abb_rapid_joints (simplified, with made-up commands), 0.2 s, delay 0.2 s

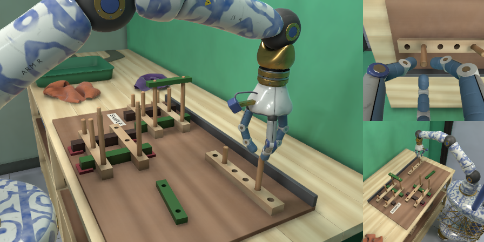R joints 12 49 10 58 -8 74 -63, 651 -74 136, 0 0 -100, 50 87 0, 25, tips 0 -21 147, 18 11 146, -18 10 147. Torso joints 488. Base. Camera 195 -541 472, 44 81 -40, 88 -47 2
MoveAbsJ [12.1,48.6,10.2,58.3,-8.0,73.7,-63.3], v10, fine, tool0;
g_MoveTo 25.3;
Set_thumb [0.0,-20.5,146.8];
Set_index [17.6,10.6,146.3];
Set_middle [-18.0,10.5,146.6];
Set_torso [488.1];
Set_base [0.0,0.0,0.0];

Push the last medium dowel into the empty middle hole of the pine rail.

MoveAbsJ [12.1,50.0,10.0,60.5,-8.2,70.2,-63.1], v50, fine, tool0;
g_MoveTo 25.2;
Set_thumb [0.0,-20.2,147.0];
Set_index [18.1,10.5,147.2];
Set_middle [-18.1,10.6,146.6];
Set_base [0.2,0.1,0.0];
